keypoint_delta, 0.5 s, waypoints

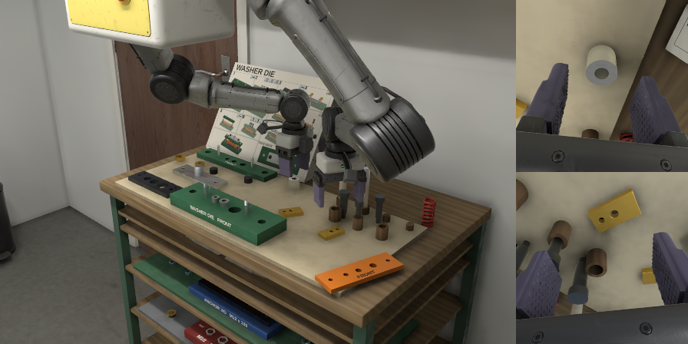R 175 529 1091, 1 100 0, -97 1 -24, 82. L 91 561 1339, 0 100 0, 69 0 72, 56. Base. Camera 635, 0 39 92, 100 1 0

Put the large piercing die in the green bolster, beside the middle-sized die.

R500500500 L500530500500501500500501500 B500500500
